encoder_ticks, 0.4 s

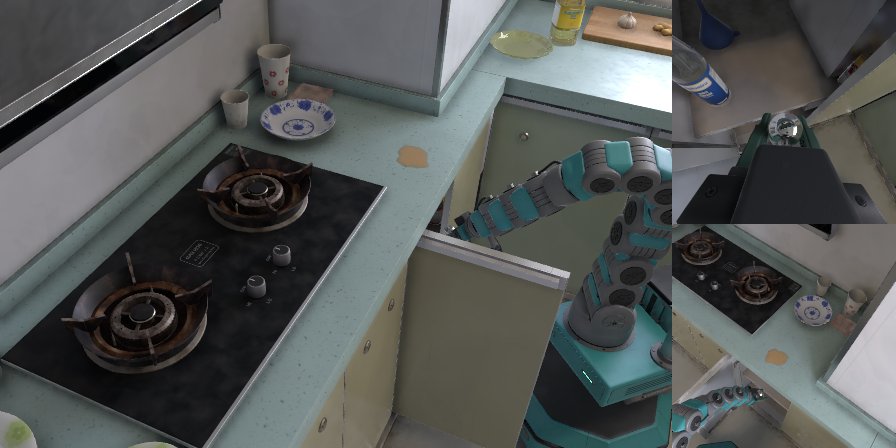R joints 25 -2 -7 36 -46 6 86, 369 -299 552, 23 -60 -77, -93 -37 1, 37. Torso joints 146. Camera 1133 918 1782, -27 -72 -64, -94 34 1
2332,2021,1965,2462,1522,2116,3032,37,146

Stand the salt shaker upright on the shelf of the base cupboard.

2394,2079,1890,2448,1571,2057,3078,0,146
